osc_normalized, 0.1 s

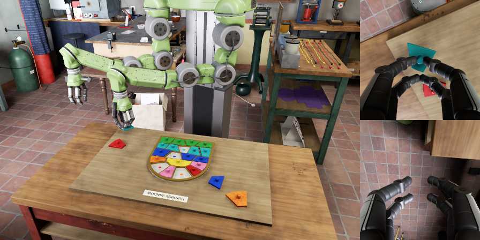R 440 -460 107, 0 0 -100, 90 44 0, 26, tips 18 -21 146, 18 21 147, -18 21 146, -18 -21 146. L 448 -137 62, 0 0 -100, 5 100 0, 8, tips 18 11 146, 18 -12 146, -18 -6 143, -18 6 143. Base. Camera 1224 714 716, -72 -49 -49, -56 83 -1

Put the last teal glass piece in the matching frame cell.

[0.000, 0.000, 0.000, 0.000, 0.000, 0.000, 0.57, 0.000, 0.000, 0.000, 0.000, 0.000, 0.000, 0.000, 0.000, 0.000, 0.000, 0.000, 0.000, -0.009, 0.151, 0.017, -0.001, -0.003, 0.093, 1.00, 0.000, 0.000, 0.000, 0.000, 0.000, 0.000, 0.000, 0.000, 0.000, 0.000, 0.000, 0.000, 0.000, 0.000, 0.000]
